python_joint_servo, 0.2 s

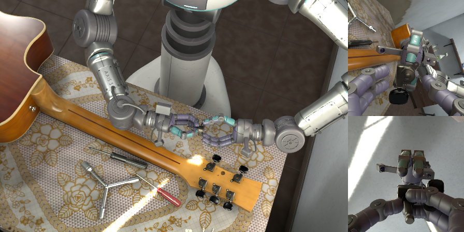R joints 37 5 129 70 122 54 -34, 320 131 137, -15 99 4, -81 -10 -58, 1, tips 0 -8 83, 8 6 85, -8 5 84. L joints 83 70 55 105 26 -44 8, 314 147 137, 29 -95 -10, -43 -23 87, 30, tips 0 21 97, 8 -21 96, -8 -21 96. Torso joints 145. Camera 668 161 929, -41 -10 -91, -37 93 6
right.servo_j([0.647, 0.086, 2.248, 1.227, 2.132, 0.939, -0.598])
right.gripper.move(0.001)
right.move_thumb(0.000, -0.008, 0.083)
right.move_index(0.008, 0.006, 0.085)
right.move_middle(-0.008, 0.005, 0.084)
left.servo_j([1.456, 1.213, 0.954, 1.825, 0.449, -0.762, 0.132])
left.gripper.move(0.030)
left.move_thumb(0.000, 0.021, 0.097)
left.move_index(0.008, -0.021, 0.096)
left.move_middle(-0.008, -0.021, 0.096)
torso.move(0.145)

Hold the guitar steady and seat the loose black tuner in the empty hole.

right.servo_j([0.647, 0.086, 2.247, 1.227, 2.132, 0.939, -0.597])
right.gripper.move(0.000)
right.move_thumb(0.000, -0.004, 0.081)
right.move_index(0.008, 0.002, 0.083)
right.move_middle(-0.008, 0.002, 0.082)
left.servo_j([1.448, 1.198, 0.962, 1.828, 0.465, -0.748, 0.120])
